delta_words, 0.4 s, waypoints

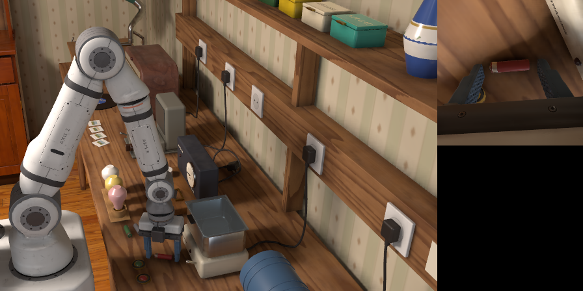R -127 913 1147, 1 100 4, 99 -1 -16, 68. Camera 1730, 1 45 89, 100 -3 0

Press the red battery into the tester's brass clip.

R left 1 up 1 away 1 tipaway 0 close 50
